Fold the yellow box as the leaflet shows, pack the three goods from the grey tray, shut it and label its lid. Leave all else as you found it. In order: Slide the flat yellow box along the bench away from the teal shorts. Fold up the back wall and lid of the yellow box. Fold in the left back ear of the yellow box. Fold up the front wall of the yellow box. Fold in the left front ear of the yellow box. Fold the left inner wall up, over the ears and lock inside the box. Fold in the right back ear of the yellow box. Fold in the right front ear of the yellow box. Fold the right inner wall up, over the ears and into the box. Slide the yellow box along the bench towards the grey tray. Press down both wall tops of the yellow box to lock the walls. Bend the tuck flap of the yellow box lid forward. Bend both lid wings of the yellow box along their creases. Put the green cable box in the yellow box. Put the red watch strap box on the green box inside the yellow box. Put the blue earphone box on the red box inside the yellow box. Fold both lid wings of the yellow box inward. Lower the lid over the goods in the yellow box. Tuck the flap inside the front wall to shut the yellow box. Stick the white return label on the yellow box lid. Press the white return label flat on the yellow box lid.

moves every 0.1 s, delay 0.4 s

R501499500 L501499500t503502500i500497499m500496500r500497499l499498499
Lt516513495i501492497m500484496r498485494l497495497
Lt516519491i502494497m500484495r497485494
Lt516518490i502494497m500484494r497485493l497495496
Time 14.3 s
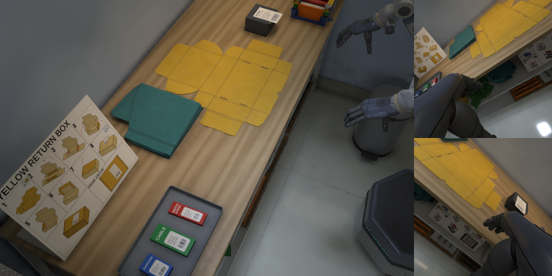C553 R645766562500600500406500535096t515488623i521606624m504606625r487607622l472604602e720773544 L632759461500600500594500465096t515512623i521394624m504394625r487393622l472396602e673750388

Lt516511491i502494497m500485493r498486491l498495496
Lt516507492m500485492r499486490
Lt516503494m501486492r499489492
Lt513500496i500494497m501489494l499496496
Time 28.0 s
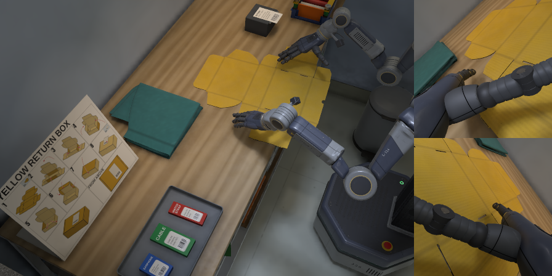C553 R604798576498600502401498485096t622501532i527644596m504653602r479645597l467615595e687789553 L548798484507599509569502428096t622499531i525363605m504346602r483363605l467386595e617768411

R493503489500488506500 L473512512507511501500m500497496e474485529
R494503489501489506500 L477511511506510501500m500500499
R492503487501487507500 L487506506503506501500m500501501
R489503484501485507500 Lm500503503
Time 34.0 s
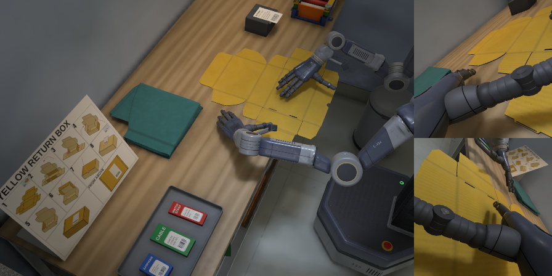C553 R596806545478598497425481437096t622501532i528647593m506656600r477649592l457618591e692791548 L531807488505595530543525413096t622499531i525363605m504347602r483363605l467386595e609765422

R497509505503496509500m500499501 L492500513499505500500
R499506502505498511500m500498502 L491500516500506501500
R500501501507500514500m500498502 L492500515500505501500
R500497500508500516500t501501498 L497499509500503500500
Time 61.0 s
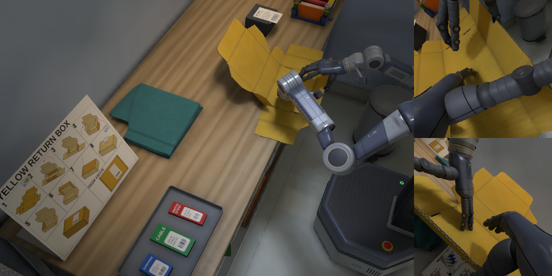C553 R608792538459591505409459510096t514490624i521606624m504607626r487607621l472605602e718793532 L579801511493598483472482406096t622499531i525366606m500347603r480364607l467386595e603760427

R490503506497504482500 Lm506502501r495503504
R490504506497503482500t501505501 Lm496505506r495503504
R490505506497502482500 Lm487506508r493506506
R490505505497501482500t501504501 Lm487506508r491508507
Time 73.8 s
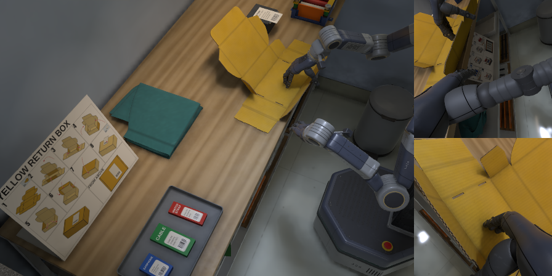C553 R597796543524597495405524519096t515488623i521604625m504607625r487607622l472605602e672774573 L590801471500600493504493400096t622499531i525364605m505347602r483362604l467385594e643784412

Rt500503501 L459490513500516501500e454468507
Rt500502500m501510500 L462489519500517501500m499499499
Rt500497500 L470490528501518500500m496497497
Rt500495499 L480492535501518500500m494496496
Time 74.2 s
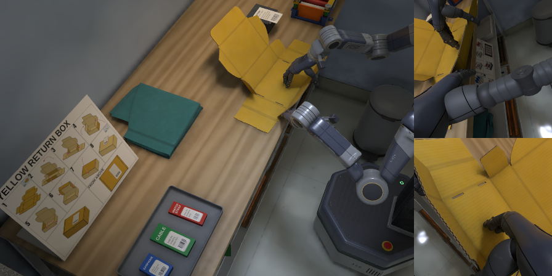C553 R597796543524597495405524519096t515491623i521604625m504606626r487607622l472605602e672774573 L583799483500600491493491401096t622499531i525364605m505347602r484362605l467385594e627777415

L490496538500518500500m493496496
L499501538500517500500m495496495
Rm502511499 L506505535500514500500m499497496
L514508529500509501500m505495494
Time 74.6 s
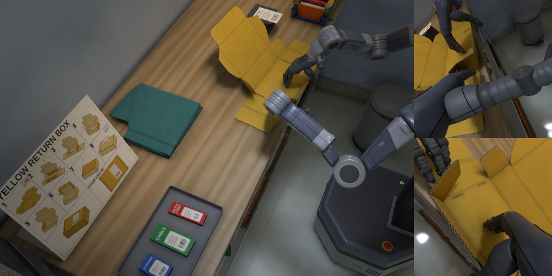C553 R597796543524597495405524520096t515493624i521604625m504605626r487607622l472605602e672774573 L568795489497600491470491405096t622499531i525364605m506349604r484363605l467385594e608763422

L515508521500504501500i501499499m506498497
Rt499504501m501511500 L508505510500501500500i501497497m504500501
Rt499504502m501511501 L497501496500498499500i502495495m501505506e500498494
Rt499505502 L485496479500494500500i502495495
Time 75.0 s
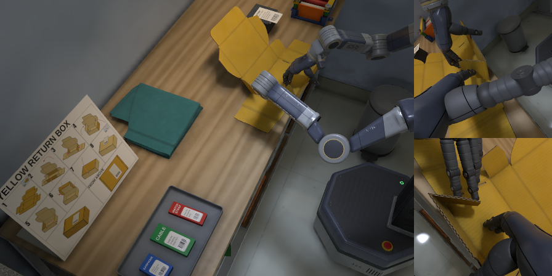C553 R597796543524597495405524519096t515485622i521604625m504606625r487607622l472605602e672774573 L566794507496600493444491418096t622499531i525364606m499344599r484363605l467385594e599756437

Rt499506502 L481494466500490500500i502496495
Rm501510501 L488496462500486500500i502497496
L497498464499484500500i501499499
L504495469499484500500i499500500
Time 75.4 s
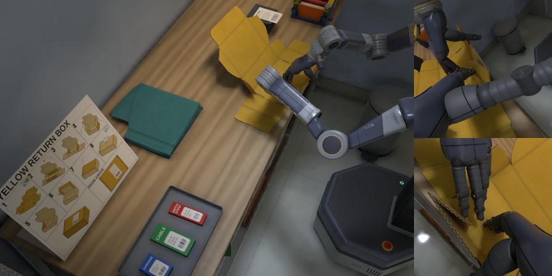C553 R597796543524597495405525519096t516485622i521604625m504607624r487607622l472605602e672774573 L570795512495600493442491419096t622499531i525362603m504344598r484363605l467385594e600757438

Rm502510501 L507485477497487500500i498502502
L505471488494491501500i498504504e496489488
Rt499500500 L500463503492496502500i499504504e483476500
Rt499499500m502510502 L492466518492501502500e474468517
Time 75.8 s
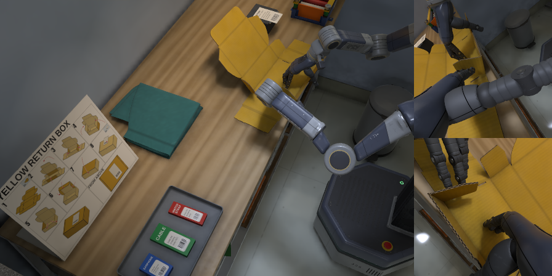C553 R597796543524597495405525520096t515490623i521604625m504606624r487607622l472605602e672774573 L565793496496600492459491409096t622499531i527360601m504347602r484363605l467385594e604761426

L485473532491505502500
Rt500499500m502509502 L480481541491507503500
L479489546491508503500
L479497549491508503500
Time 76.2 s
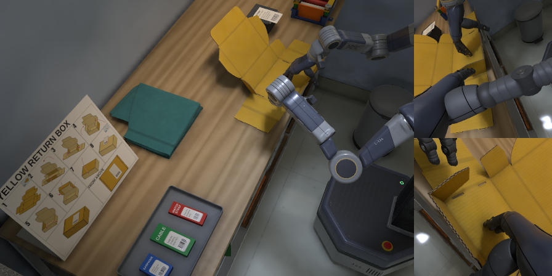C553 R597796543524597495405524520096t515490623i521604625m504606624r487607622l472605602e672775573 L568781490495599484473484405096t622499531i525363604m504347602r484363605l467385594e604757421

Rm501510500 L484502541492506504500
Rm501511500 L492502521
hold
hold
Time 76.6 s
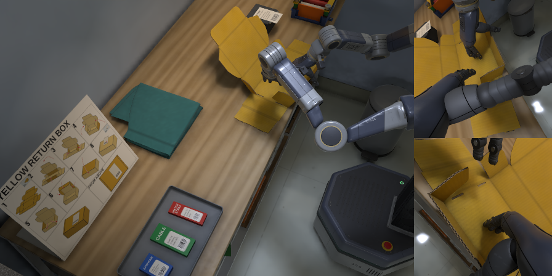C553 R597796543524597495405524520096t515487623i521604625m504605626r487607622l472605602e672774573 L560772505489595472465470411096t622499531i525364605m504347602r484363605l467385594e592741439

Rt499502500m501511500
Rm501512500
L499502501
Rm501512500 L499503501
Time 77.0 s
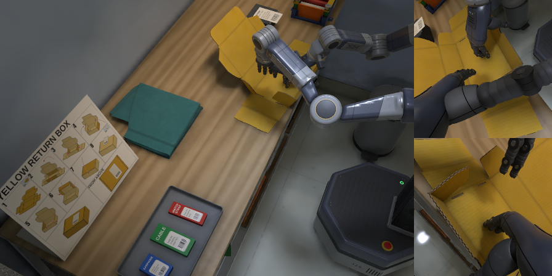C553 R597796543524597495405524519096t515487623i521604625m504605625r487607622l472605602e672774573 L556771516484593465462462416096t622499531i525364605m504347602r484363605l467385594e591735453

hold
hold
hold
hold
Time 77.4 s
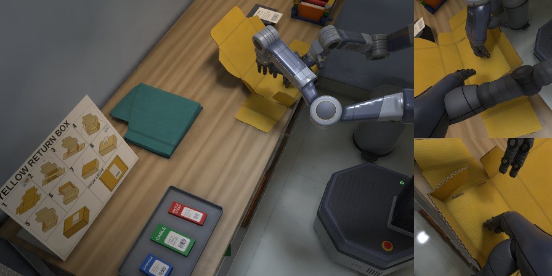C553 R597796543524597495405524519096t515489623i521604625m504605625r487607622l472605602e672774573 L556771516484593466462462415096t622499531i525364605m504347602r484363605l467385594e591735452

Rt500501500m501513500
hold
Rt501501500
hold
Rt500499500
Rt500498500m501513499
hold
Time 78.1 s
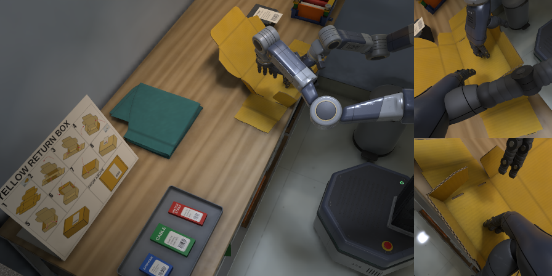C553 R597796543524597495405524519096t515490623i521604625m504605625r487607622l472605602e672775573 L556772516484593466462462415096t622499531i525364605m504347602r484363605l467385594e591735452

hold
Rt499500500
Rm501513500
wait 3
Rt500501500 L499520503500502499500
Rt500502500m501512500 L499539505500503499500
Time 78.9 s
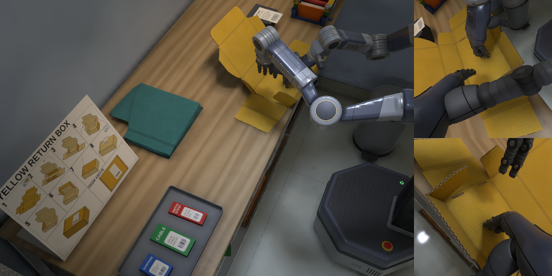C553 R597796543524597495405524519096t515487623i521604625m504606625r487607622l472605602e672775573 L556772516484593466462462415096t622499531i525364605m504347602r484363605l467385594e591735452

Rt500502500 L498543505500503500500e505516501
Rt500502500 L498538504e504513500
R507520500t500503500 L499531502500501500500
R507518500t500504501 L500526501
R506516500t500500501 L499523501
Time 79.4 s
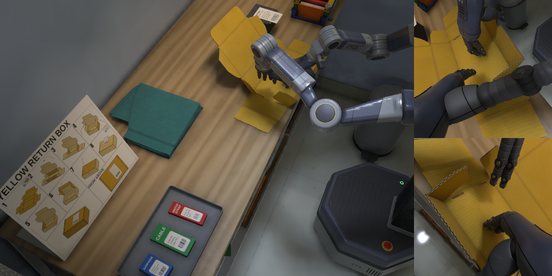C553 R597796543524597495405524519096t515489623i521604625m504606625r487607622l472605602e672775573 L556782517484593466459463417096t622499531i525364605m504347602r484363605l467385594e592739453

R507514500t500498501m501511501 L500521499
R509514496498497490500 L504513493500498500500m500501501
R510515492498495491500t500498499 L509511486498496500500m499502503r499499500
R510516489497494491500t500499500m503507500 L511509483496495501500i502501501m501505506r499500500
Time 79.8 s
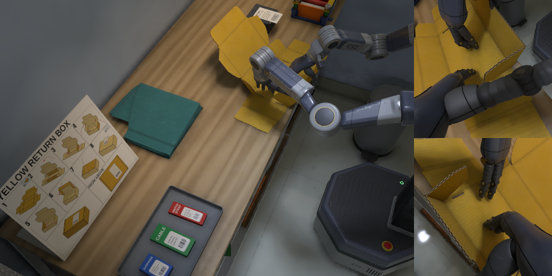C553 R597796543525597494405526519096t515492623i521604625m504606625r487607622l472605602e672774573 L556795518483593467458463417096t622499531i525364605m504347602r484363605l467385594e594745453

R511516487497494491500m504504500 L512508480495496500500i504502502m506507509r501502502
R512516485498493491500m508501501 L513507478495496500500i507503503m511509511r503505505
R512516483497492491500m511498502 L512507476494496500500i509504503m513511512r505507506
R512515485497492491500m511494503 L512507476494497500500i509504503m512512513r506507506e504505483
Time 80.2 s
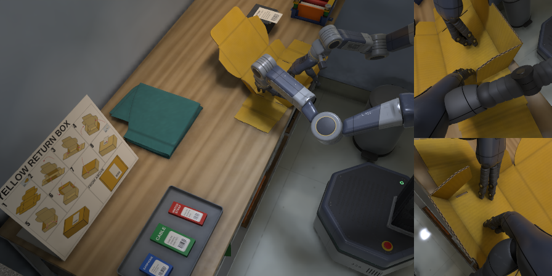C553 R599795542526596496405527516096t515489623i521604625m499612625r487607622l472605602e672774572 L558798515485594470462467414096t622499531i523362603m500343597r482360603l467385594e595749448

R512515486498492491500m510490504 L513507477494497500500m512513513r506505504e504504483
R512515487498493491500m508488504 L513508477494497499500i500506505m510513513r504505503
R512515488498494490500m506486504 L512508478493497499500i494506506m508513513r501504502
R511515492498495490500m505485504 L508507484i488507506m504513513r498504502
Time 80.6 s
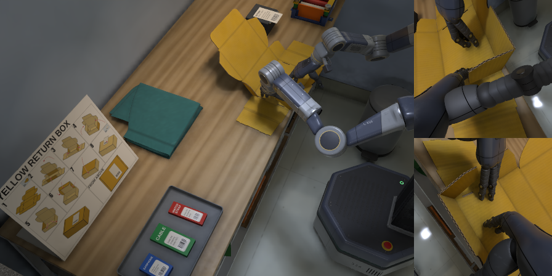C553 R601796538526596498404527511096t515488623i521604625m499619623r487606622l472605602e672775571 L562798509487594470469467411096t622499531i527361603m504343598r483361604l467385594e598755439

Rm503484504 L504507490i488508506m501513513r495502502
Rm502484504 Li488507506m498513513r492500501
Rm502483505 Li490506504m497513513r493502502
R508512499m501482505 Li494503503r494501501
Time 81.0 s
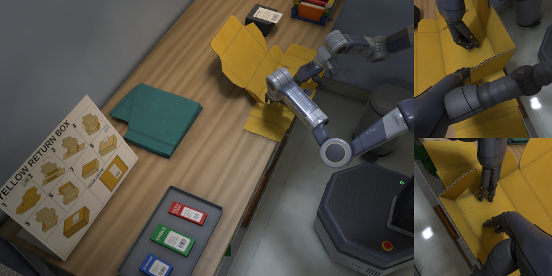C553 R603796533526596500404526503096t515488623i521604625m506615623r487606622l472605602e672776570 L567798502490595469476468408096t622499531i531364604m508344599r487364605l467385594e601758431

R507503499m501481505 Li499502501r498499499
R505494500499500492500m500479505 Li506499499m504513513r502497498
R503493504500501498500m500486502 L500508494493498501500i511496496m507513513r505496497
R503495506501503506500m498504499 L504508493493497501500i512496496m508513513r508495496
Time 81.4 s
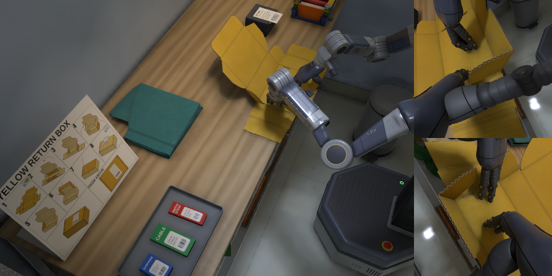C553 R603796533527596500404527501096t515488623i521604625m506613623r487606622l472605602e672776570 L568798500490595469475468409096t622499531i520366607m502345600r480365607l467385594e602758430

R504498506501504510500m498511498 L508508493i512497496m507513513r507496496
R504498505502503511500m498512498e517508503 L509508493493498500500i508500499m506513513
R503498505502503511500m498508498 L509507493i500502502r502500499
R502499505501504511500 L509507493493499500500i491505506m506513513r496502501
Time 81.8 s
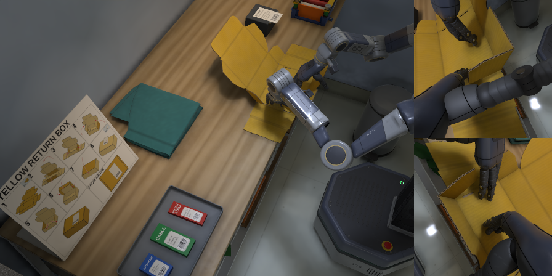C553 R604793533528596499404528502095t515488623i521604625m507593628r487606622l472605602e671775571 L568798500490595470476468408096t622499531i525363604m505344599r484363605l467385594e602759429

R502499505501504511500 L509508493i488506506r493504503
R503499505501503511500 L509508493493500499500i488507507r495503503
R503499505501503511500 L509508493493500499500i488510508m510513513r496504504
R502499504502504512500 L508508493492500500500i488511508m512512512r498504505
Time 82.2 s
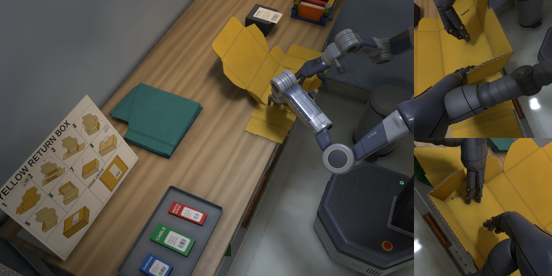C553 R605793536511599500401511508096t515488623i521604625m504606626r487606622l472605602e679779571 L571798499491595469480468407096t622499531i533362602m504344599r489359602l467385594e604760427

R502499504502504512500 L508508492492500500500i491507505r500505505
R502499504501503511500 L508509492492500499500i497504503m512511511r503505505
R502499503501502506500 L506509493i506501500m512510510r506505504
R501500501 Li511499499m512509510r508503502
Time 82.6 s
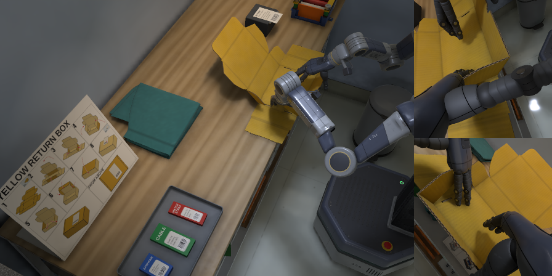C553 R605792538494600501401494513096t515488623i521604625m504607625r487606622l472605602e689785569 L573798498493595470482469407096t622499531i522364605m501345600r482362604l467385594e605762426

R500501500500500500500 L504509495i511497497m511509509r509500499
L505509496492502499500i512497497m508510510r506498497
Li511498498m505509509r503499497
L505508497i506501501m502509510r498500499
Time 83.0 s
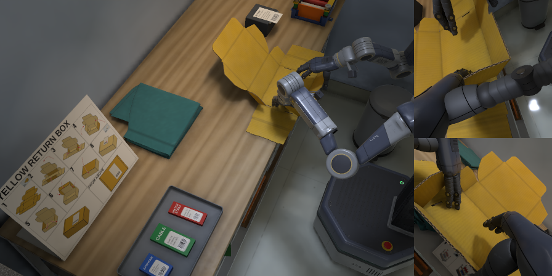C553 R605791540481598504403481517096t516488623i521604625m504607625r487606622l472605602e699789562 L575798497493595469485469406096t622499531i520365606m505346601r483364606l467385594e606763425

Li497503504m500510511r493501501
Li488506507m499512513r489502503
L503505498i488509508m499512513r489506506
Rt499501500 L500496500i488508506m500512513r491506506
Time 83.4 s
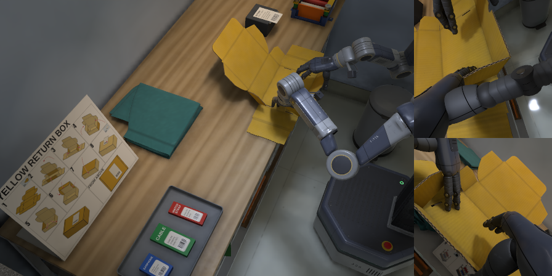C553 R605792539481598504403481517096t515487623i521604625m504607625r487606622l472605602e699789562 L575799497493595469486469406096t622499531i534361602m507344599r489362603l467385594e607763425

L496489504494502500500i489506504m504511512r497505505
Rt499501500 L492492512498505500500i494501500m506508508r504500501
L491497518502507499500i503495497m505500499r507497498
L492501522505508498500i508494496m502495494r506496496
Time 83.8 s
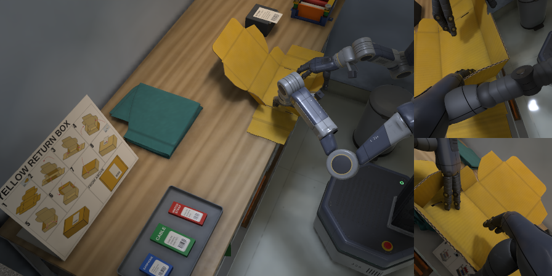C553 R605792539481598504403481517096t515487623i521604625m504607625r487606622l472605602e699789562 L576798497494595469484468407096t622499531i524366607m502346601r478364606l467385594e606763425

Rt501499500 L492505521506508499500m499492491r504496496
L494511514505505499500m497494494r502498498
L498515507503503500500i502499499e501502504
L500517502i501499499m498499499
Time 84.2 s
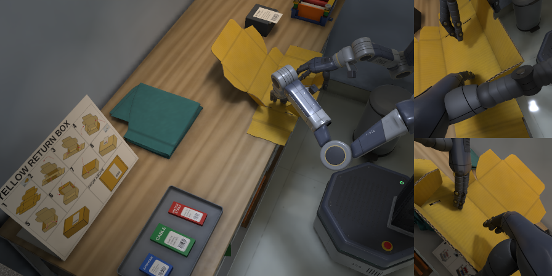C553 R605792540482598504403481517096t514488623i521604625m504607625r487606622l472605602e699789562 L572796503493595471476470408096t622499531i519367607m508354609r481365608l467386594e602760430

R498500500 L501516500i501497497r500501500
R489502502500502498500 L502514499i501495495m497502502r500500499
R482504505499503495500 L501512500i502495495m496504504r499500499
R483504507497503490500 Li503496495m496506507r500504503
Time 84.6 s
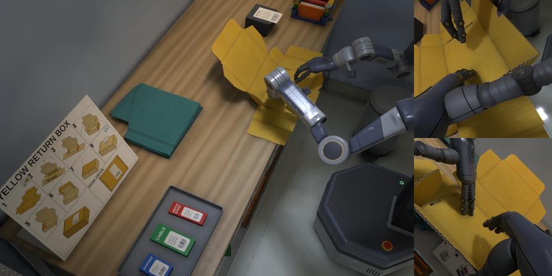C553 R605792540481598504403481517096t515487623i521604625m504607625r487606622l472605602e699789562 L569800509492597478469476408096t622499531i525363605m506346601r484362605l467386594e602760434

R487504507496503485500t500503501 L502509501i503497496m495509510r500507506
R490504506496503483500 Li502502502r500510509
R491505505496502483500t500504501 Li499506506m495509510r501507507
R491505505496500483500 Li498507507m496509510r501505506
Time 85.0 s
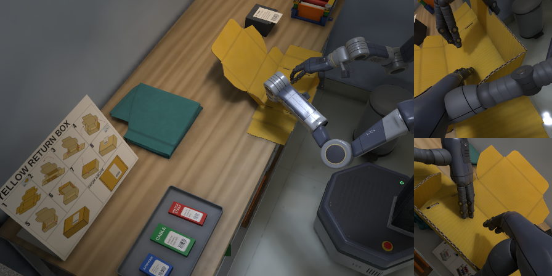C553 R600793540487599503403487520096t515486622i521604625m504607625r487606622l472605602e693787566 L569802509492598482468481407096t622499531i526358600m505344598r483360602l467386594e603761433

R491506505496500484500t500504501 L501510498492499500500r502505505
R493509504497500487500 L501510498i497504505m497508509r503505505
R495512503497500491500e489492502 Li496505505m498508508r504505504
R497518502498500494500t501506502 Lm499504504r504503502
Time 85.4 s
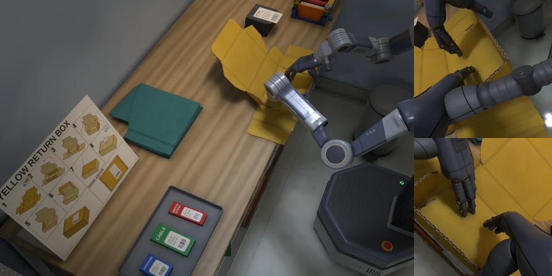C553 R597794542513599497404514523096t515486622i521604625m504607625r487606622l472605602e677778571 L569802510492598484468482407096t622499531i527361602m504347602r483363605l467386594e603762433

R497524502498500494500m501500501 L500504497i497506506m500499498r505499498
R498524502t500510503 L499486492492499500500i499506505m503497496r506496495
Rt499512503m501501503 L497467487494498500500i502505505m506497496
Rt498514504 L495457483497497499500i503499499m504499499r499499499e490480488
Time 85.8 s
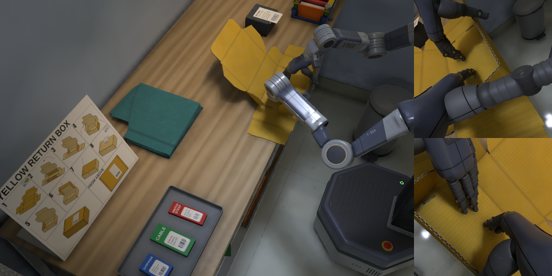C553 R595796543528596493407529522096t515483621i521604625m503606624r487606622l472605602e669772572 L570802510492598484469483407096t622499531i524363605m503347603r482364606l467386594e603762433

Rt498515504m501502503 L495458479499496499500i503496496m500501501r496502502
Rt497514504m502502504 L495463474501494499500i501495496
L496471469503492499500m498501502
Rt497513504m502502504 L499485462504490498500
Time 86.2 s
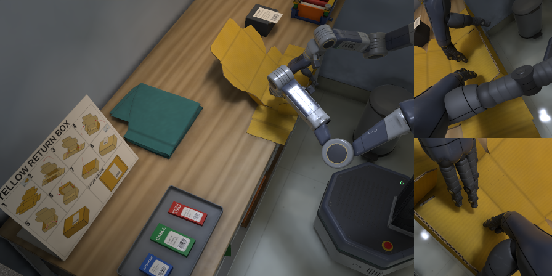C553 R595796543527596493406528521096t517484621i521604625m503606623r487606622l472605602e669772572 L570791505492598479471478407096t622499531i524369610m506345599r488360602l467386594e602759432

Rt497514503m502503503 L501496456505488498500
Rt497515504 L503503452506486498500m500501500
Rm503505502 L505508452507486499500m500499498e539523467
L508514455506489499500m500498497
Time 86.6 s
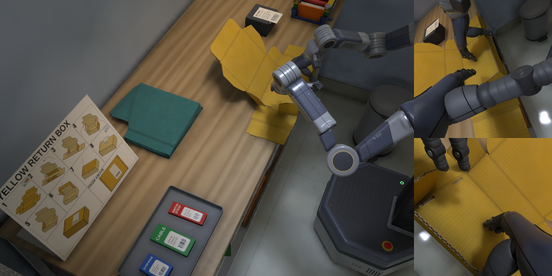C553 R594796543526596493406527522096t516482621i521604625m503605625r487606622l472605602e669772572 L570776492495598482481482404096t622499531i525364605m505346601r484362604l467386594e601755423

Rt497511503 L510519457505491499500m500495494
Rt497510502m503505501 L513523459504493499500
Rt497510502 L516527464503495499500m500497496
Rt498509502 L516532472502497499500m500500499
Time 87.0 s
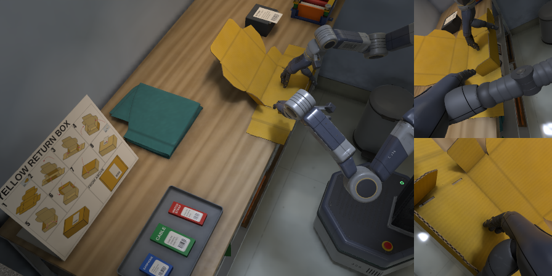C553 R594796543526596494406527522096t515485622i521604625m503605626r487606622l472605602e669772572 L573776473498600491499491400096t622499531i525364605m504348604r484362604l467386594e616764408

L516537481501500499500
Rt498505501m503505502 L517542491500502499500m500499498e538520515
L515538499499503499500m500497496e531516516
L507522502
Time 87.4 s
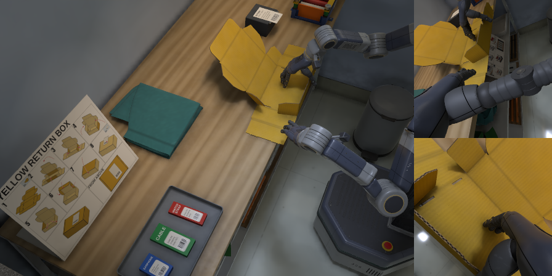C553 R594796543526596494406527522096t514487622i521604625m503606625r487606622l472605602e669772572 L582787453499600499511500401096t622499531i525364605m504344599r484362604l467386594e637776403

Rm504505501
hold
L496501502500500500500
hold
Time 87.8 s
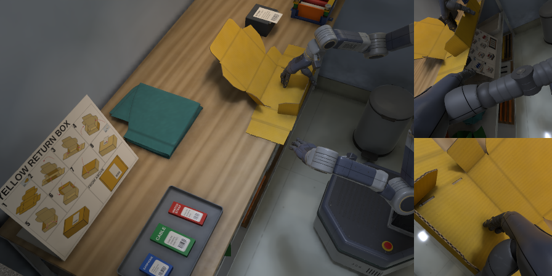C553 R594796543526596494406526522096t515487622i521604625m504606626r487606622l472605602e669772572 L589802449499600500508501400096t622499531i525364605m504347603r484362604l467386594e653785410

hold
Rm503506501
hold
L495502501
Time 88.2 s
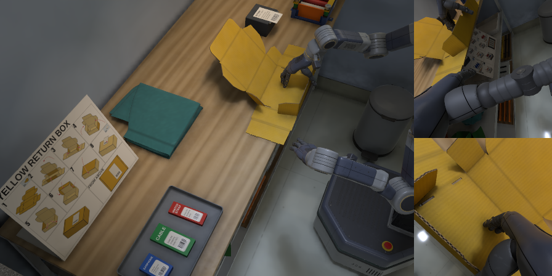C553 R594796543526596494406526523096t515487622i521604625m504606626r487606622l472605602e669772572 L590803449499600500508500400096t622499531i525364605m504345601r484362604l467386594e654785411

Rm503506500
hold
hold
hold
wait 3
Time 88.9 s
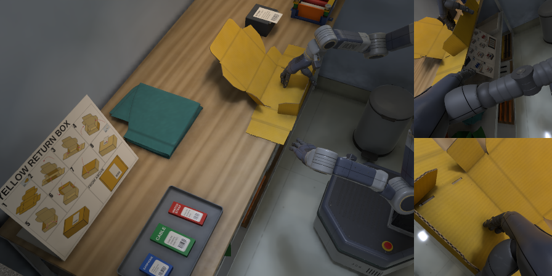C553 R594796543526596494406527523096t515487622i521604625m504606625r487606622l472605602e669772572 L589803449499600500508500400096t622499531i525364605m504345601r484362604l467386594e654785410

hold
hold
Lm500499498
Rm503506502
hold
Lm500497496
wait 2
Lm500498498
Rt497505500
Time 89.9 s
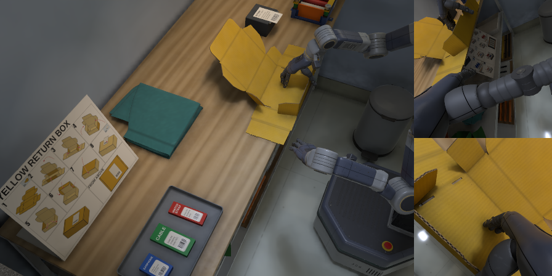C553 R594796543526596494406527523096t515487622i521604625m504606625r487606622l472605602e669772572 L589803449499600500508500400096t622499531i525364605m504347603r484362604l467386594e654785410

hold
Lm500502502
Rt498505501m503508500 L497507503500499499500
Rt496506502 L498523506503494500500
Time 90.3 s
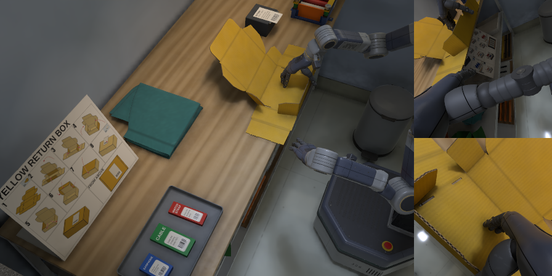C553 R594796543526596494406526523096t515487622i521604625m504606626r487606622l472605602e669772572 L589803449499600500508500400096t622499531i525364605m504344599r484362604l467386594e654785410

Rt497506502 L496533511505490500500m500501501
Rt498507502m503509500 L488524515504490500500
Rm503510500 L482511516503491500500
L480502515502493501500
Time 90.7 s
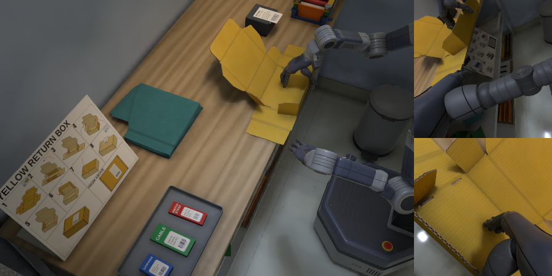C553 R594796543526596494406526523096t515488622i521604625m504605626r487606622l472605602e669772572 L589805449499600501510501400096t622499531i525364605m504346601r484362604l467386594e654786411

Rt498507501 L482493513502495501500
Rt498506501m503510500 L487480510501498500500r499500500
L492468508500501500500m498498498e482489480
L495460511500504500500m496496496r498499499
